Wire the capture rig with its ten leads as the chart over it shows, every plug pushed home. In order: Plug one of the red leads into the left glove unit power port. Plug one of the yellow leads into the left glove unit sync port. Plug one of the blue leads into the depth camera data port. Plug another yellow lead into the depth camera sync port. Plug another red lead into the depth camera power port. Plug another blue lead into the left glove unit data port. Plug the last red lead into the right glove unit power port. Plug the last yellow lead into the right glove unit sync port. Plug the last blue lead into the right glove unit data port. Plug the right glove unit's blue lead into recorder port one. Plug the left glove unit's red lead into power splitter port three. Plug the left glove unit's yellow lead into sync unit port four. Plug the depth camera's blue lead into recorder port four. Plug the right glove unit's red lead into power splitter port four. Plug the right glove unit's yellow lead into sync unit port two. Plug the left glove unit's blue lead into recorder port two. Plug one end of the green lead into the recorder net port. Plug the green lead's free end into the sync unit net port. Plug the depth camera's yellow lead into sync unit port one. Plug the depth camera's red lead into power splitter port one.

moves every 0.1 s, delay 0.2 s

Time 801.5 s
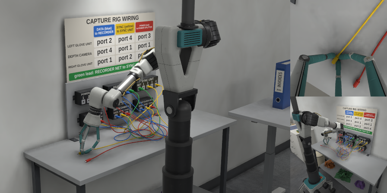C516 R429717759473596492570514430012t500483699i507503696m488506699e513611817

Rt500531487i472482484m533481482
hold
hold
R503508499
R503505499
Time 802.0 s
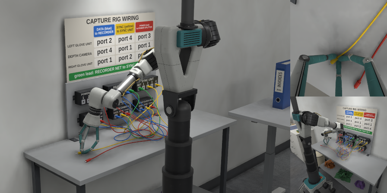C516 R429718759473596493570514430004t500487697i501504695m493504696e513611817

R503503499
R503500499
R503496499
R502493499
R501488499t500525490i478483487m529483485
R500484499t500519493i485487492m522487489
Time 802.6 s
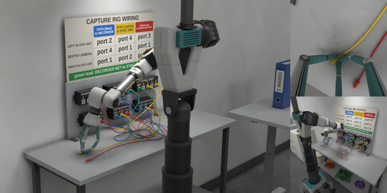C516 R430717759474596493570513430004t500488697i501505695m493504697e513611817

R500481499
R500479498
R500477498i484486491
R500475499
R500479499
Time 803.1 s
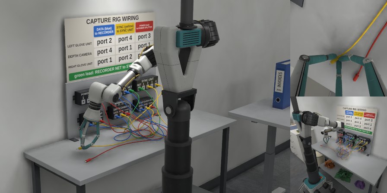C516 R430709759474596493570513430005t500487697i502505695m493505697e513606820

R500487498
R500494499
hold
hold
hold
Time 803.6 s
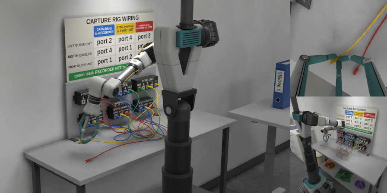C516 R430704759474596493570513430005t500487698i502505695m493505697e513603821

hold
hold
hold
R500500499
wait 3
R509489496500502500500
R519477494500505500500e508489512
R529465496500508500500
R536460501500509500500
R540461510500510499500t500521493i482485490m524485488
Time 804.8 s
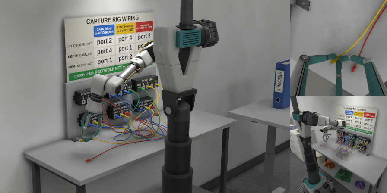C516 R435698758474596494567513427005t500487698i502505695m493505697e515601825

R542465520500511499500t500524491i479483487m527483485
R541472530500514499500t500527489i475481485m531481482
R540478537500517499500t500528488i474481484m532480481
R538481543500518499500
R538483548500517499500t500521492i482485490m524485487
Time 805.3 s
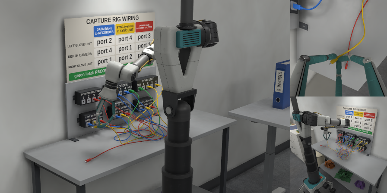C516 R450685767473596498554513417004t500487698i501505695m493504697e526595834

R538484550500515499500t500519493i485487491m522486489
R539485551501515499500
R539484550501515499500e559482516
R539484550501515499500e561481513
R539484550500515500500e564481509
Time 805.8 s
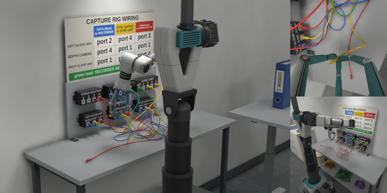C516 R467678789474597504532513406004t500487698i501505695m493504697e549590845

R539485550500515499500
R539484550500515499500
R538484550501514499500
R538483550501514500500
R538483551501515500500
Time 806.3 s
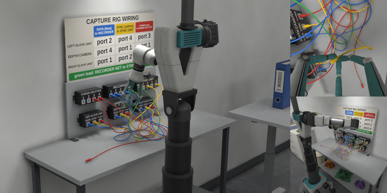C516 R485671814477597510508512401004t500487698i501505695m493504697e581582848

R538484551500515499500
R539484551500515499500
R538484551500515499500e547486485
R539484550501515499500e546487483
R538484550501515499500
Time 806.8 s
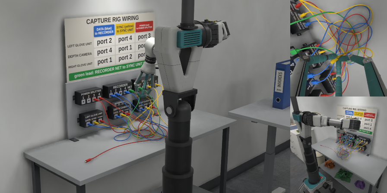C516 R500665835479597515489512401004t500487698i501505695m493504697e600577845

R537484551501516499500
R531488550500517499500
R523492549500517500500
R509501550501514500500
R497509550501510500500
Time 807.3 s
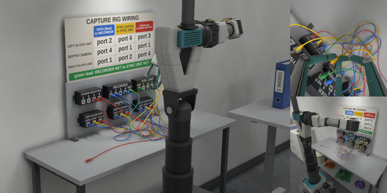C516 R517659861484597519463512408004t500487698i501505695m493504697e618573838

R485515543501506499500
R479517534501505499500e470502514
R479515524
R483511516501503500500
R491506509
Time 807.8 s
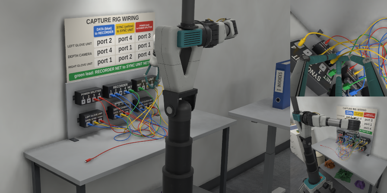C516 R511665879487597521454513412004t500487698i501505695m493504697e608574843

R496502503
hold
hold
hold
hold
hold
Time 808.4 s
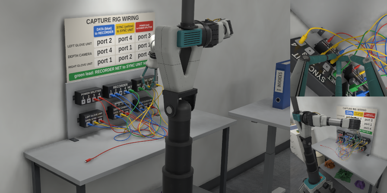C516 R509667881488597522452513413004t500487698i501505695m493504697e605575844

R500498498
Ri485486491m523486488
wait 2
R497498500499499500500
R494497502498498499500
R493497503
R494498503
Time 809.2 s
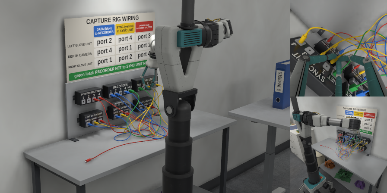C516 R508667882488597521453513413004t500487698i502504695m493504697e604574844

R496499503
R496498503
R495498503
R495498503501500500500
R497499501503500503500
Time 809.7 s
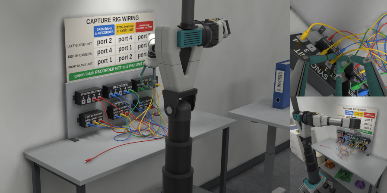C516 R506667884488597520454512412004t500487698i502505695m493504697e601574845

R499499500506500506500t500522492i481483489m526484486
R500499499508499508500t500525490i477481486m529482484
R500499498509499508500t500528488i474480484m532480481
R499499498
hold
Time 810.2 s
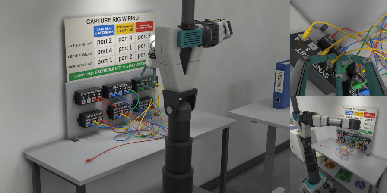C516 R506667884481594527453515413004t500487698i502505695m494504697e606576843

R499499499501500502500t500529488i473481484m531481482
hold
hold
hold
R497498500
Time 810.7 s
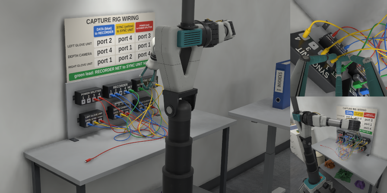C516 R505667885478593529453516413004t500488698i501505695m494504697e607576843

R496497502
R494497503
R493496504
R492496505
R491496506
R490496507
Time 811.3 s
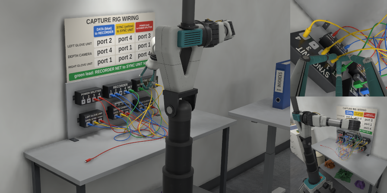C516 R505667885479593529453516413004t500488698i502505696m494505697e606576843

R489496508
hold
hold
R496497501
R499498497
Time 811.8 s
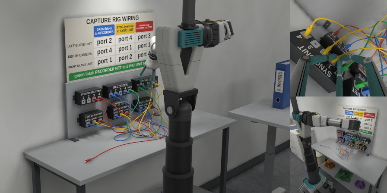C516 R504667886479594529452516414004t500489697i504506696m496506697e604576844

R500499496
R500499497
hold
hold
hold
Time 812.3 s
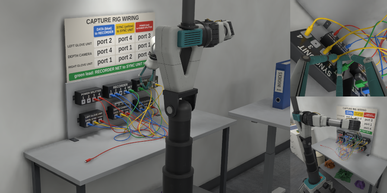C516 R504667886478593529453516413004t500489697i504506696m496506697e606576843

R500499497t500514495i485489493m516489492
Rt500501500i500500501m501500500
R501499496t500499500i501500500m499501500
R502499496t500499500i501501500m499501500
R503498496t500499499i502501499m499501499
R503497495t500499500i502501500m498501500
R504492494t500495500i508503501m493503501
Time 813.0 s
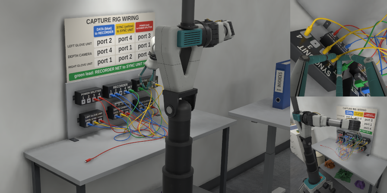C516 R504667886478593529453516413009t500486698i505507697m494507697e607576843

R504489494t500493501i509502502m491503502
R503490495t500495501i509502502m492502501
Rt500499501m495501501
R501497498
Ri502500501
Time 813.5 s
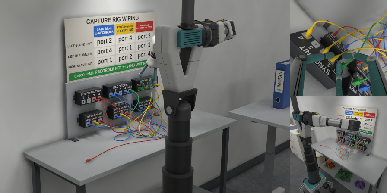C516 R506664884478593529453516413026t500479699i516510699m484510699e609576842

hold
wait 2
R505491491i498499499m501499500
R509483481500498500500t500508498i489493496m510494497
R506481466500497500500t500501500i499499500m501499500
R498486456500495499500t500506499i492496498m508496498
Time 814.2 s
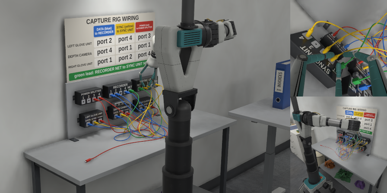C516 R507662883478593529453516413026t500480699i517510699m483509699e611575841

R488495452500490499500t500497502i505503502m495503502e501497500
R482501453500484498500t500498501
R477506450500482498500m495503502
R474509445500482498500
R471510442500483499500
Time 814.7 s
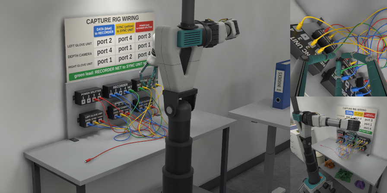C516 R504659865475593526466517408023t500482699i515509699m485509699e611574842

R469510440500483499500
R469510440500483499500e470507510
R469511440499483499500e465507510
R469511440499484499500e463506510
R469511441500484499500
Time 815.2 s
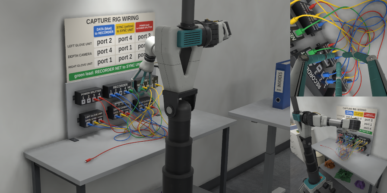C516 R491664839471594520491518402024t500482699i516509699m484509700e597578846

R470511441500483499500
R470511441500483499500
R470511440500483499500
R469511440500484499500
R469510440500484499500e446511497
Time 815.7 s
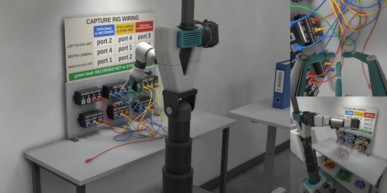C516 R478669814469594512515518403024t500482699i516509699m484509700e575583849

R469511440499484499500e445509494
R470511441499483499500e446508491
R470511441500483499500e445511487
R469510441500483499500
R469510440500484499500
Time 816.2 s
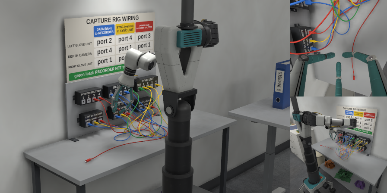C516 R465675788469595504539517410024t500482699i516509699m484509700e549588845

R469510440500484499500
R469511440500484499500
R469511441500483499500
R469511442499482499500
R472512447499481499500
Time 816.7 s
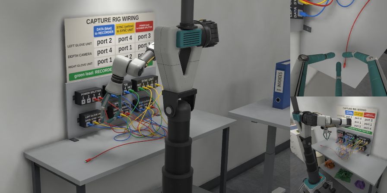C516 R452680762471596497560516422024t500482699i516509699m484509700e524593834

R475516452500481499500
R477524455500484499500
R477533456500488500500
R480539461500491500500
R484540469500492500500
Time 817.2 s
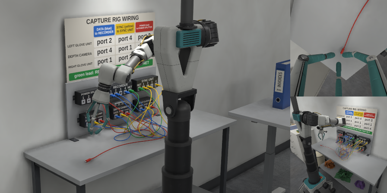C516 R441688740475596490579514440024t500482699i516509699m484509700e507597819

R489536478500493500500
R493530484500494500500
R496518490
R498508494
R499502498
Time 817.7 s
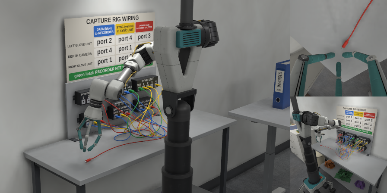C516 R435703728477596487585513449024t500482699i516509699m484509700e502606808

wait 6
R500500499
hold
hold
R500508500499499500500
R501517502
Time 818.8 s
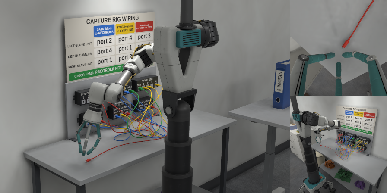C516 R435705728477596487585514450024t500482699i516509699m484509700e502606808

R505521507
R509519513
R512513518
R513507518
R510505514
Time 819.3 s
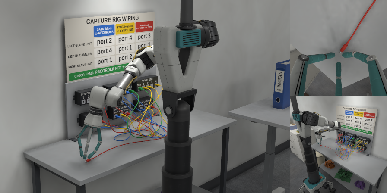C516 R436711730477596486586513451024t500482699i516509699m484509700e504609809

R507506509
R503511504
R501515500
R499517499
R499515498
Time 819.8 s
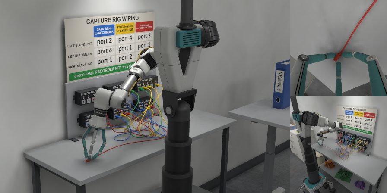C516 R440715736477596486586513451024t500482699i516509699m484509700e509611813

R499513498
R499511499i509505505
Ri510507506
Ri512508507m499500501
Ri514508508
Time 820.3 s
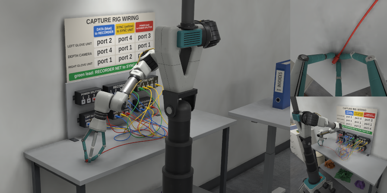C516 R440717736476596485586514451018t500482699i509505695m485509699e509612812

Ri516509509
Rt500504501i506504506m503498501
Ri504502505
Rt500505500i503502504m504498500
Rt500506500i502501504m505497500
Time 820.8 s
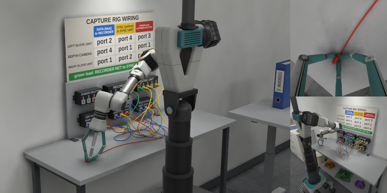C516 R439717736476596486586514451016t500483700i507505696m485509700e508612812

Rt500501500i506503504
Ri507503503
Rm505498500
Rm505498500
hold
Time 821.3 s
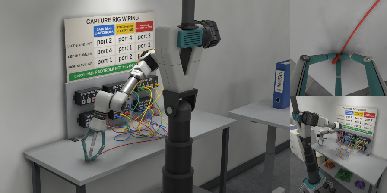C516 R439717736476596486586514451012t500484700i506504696m487507699e509612812

hold
Rt500512496i493496499m513493495
Rt500523491i480488491m527485487
Rt500532485i469482483m538479479
Rt500530487m533480482
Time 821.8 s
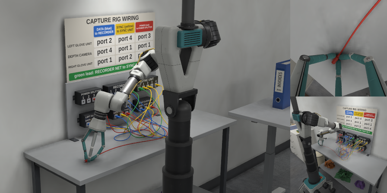C516 R439718736476596485586514451005t500486698i503504696m493505697e509613812

hold
hold
R504508499
R504506499
R504503499
R503500499
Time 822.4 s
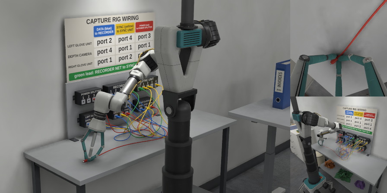C516 R439718736476596486586514451003t500487698i502504695m494504696e509613812

R503497499
R502493499
R501489499
R500485499t500522492i482486490m524485487
R500482498t500520493i485487492m522486489
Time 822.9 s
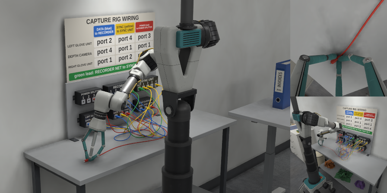C516 R440717736477596486586513451004t500488697i501504695m494505697e509612812

R500479498
R500477499
R500475499
R500478499
hold
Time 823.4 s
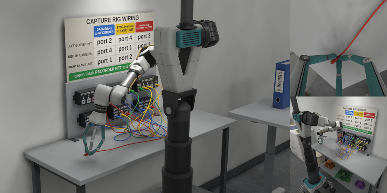C516 R439707736477596486586513451004t500487698i502504696m494505697e508606815

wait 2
R500499499
hold
R500498499
R500491502500504500500e500493503
R501481507500509500500
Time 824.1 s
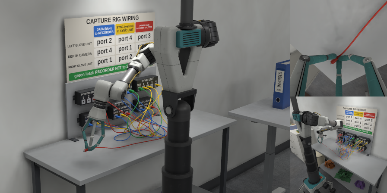C516 R440704736477596486586513451004t500487698i502504696m494505697e508604816

R502470513501515500500
R503463519501519499500
R504462525501521499500
R504465527500522499500
R504471526500522500500
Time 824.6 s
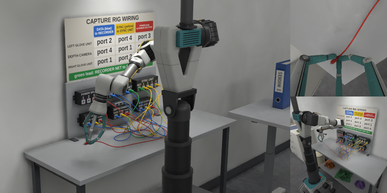C516 R440695740475596490578513438004t500487698i502504696m494505697e509600819

R503476523500523500500
R503480523500523500500
R503480525501524499500
R503479529501524499500
R504478531501523499500
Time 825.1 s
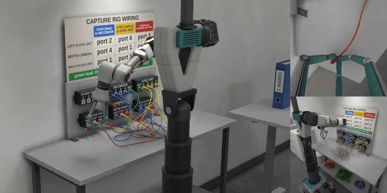C516 R441682754473596499550513414004t500487698i502504696m494505697e515596826

R504478532501523500500
R504478532501523500500
R503479532500524500500
R502480531500523499500
R501482529500523499500
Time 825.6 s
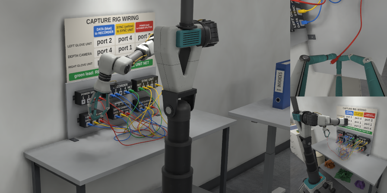C516 R443673769475596509517513402004t500487698i502504696m494505697e521592831

R499484526501523499500
R497486526501524499500
R493488527501523500500
R486491534501522500500
R479495540501521500500e497494500
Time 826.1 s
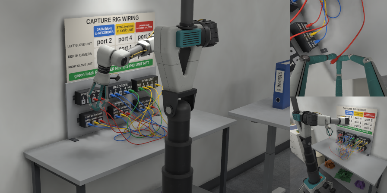C516 R443666782481597516482513402004t500487698i502504696m494505697e522590833

R475499539501519500500
R474503532501517500500t500520493i483487491m522485488
R478504522501513500500
R483504515500510500500
R490502508
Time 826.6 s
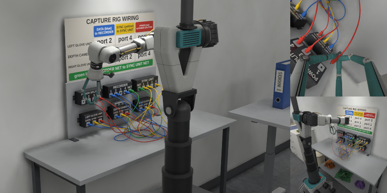C516 R434666798487597522455514412004t500487698i502504696m494505697e519589831

hold
hold
R500499499
hold
hold
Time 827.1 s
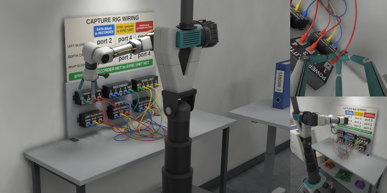C516 R430667801488597523449514415004t500487698i502504696m494505697e518589830

R498499500
R496499502501501500500m523484488
R495499503
R495499503
R496499502
R497499502
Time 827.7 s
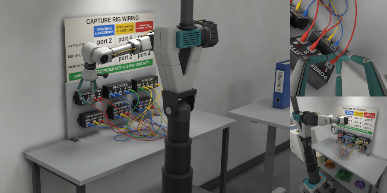C516 R429667802489597523449514415004t500487698i502504696m494504697e517589830

R497499503
R497499503500500501500
R497499502502500503500t500523491i480486489m524483486
R498499501505500505500t500526490i476484486m527481484
R500500500507500506500t500529488i472482483m531479481
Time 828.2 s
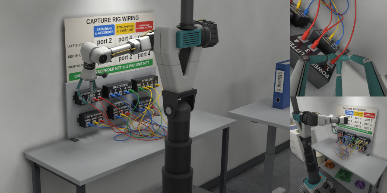C516 R428667804488596524448514415004t500487698i503504696m495505697e517589830

R500500500507500507500t500530487i471481482m532478480
hold
R499499500503500503500
hold
hold
